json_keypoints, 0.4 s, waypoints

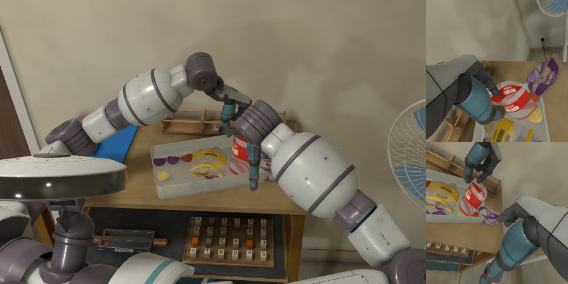R 656 -226 188, 0 0 -100, 100 0 0, 119, tips 21 -14 152, 30 130 154, 6 130 155. L 837 -82 171, -5 3 -100, -86 50 6, 13, tips 21 -35 153, 23 -81 155, 9 -54 93. Camera -256 -485 947, 75 33 -58, 38 -93 -4
{"right": {"points": [655.6, -226.0, 308.4, 586.2, -226.0, 188.3, 725.2, -226.0, 188.4], "thumb": [21.3, -13.5, 151.9], "index": [30.0, 129.5, 153.6], "middle": [5.7, 130.2, 154.5]}, "left": {"points": [843.8, -86.3, 291.3, 823.4, -74.1, 172.5, 851.5, -90.5, 170.5], "thumb": [20.9, -34.8, 153.4], "index": [23.1, -81.2, 154.9], "middle": [8.6, -54.4, 93.2]}}

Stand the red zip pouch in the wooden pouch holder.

{"left": {"points": [842.7, -86.4, 284.3, 822.4, -74.4, 165.5, 850.4, -90.6, 163.5], "thumb": [21.0, -34.8, 153.5], "index": [22.4, -81.6, 154.9], "middle": [8.6, -54.3, 93.2]}}
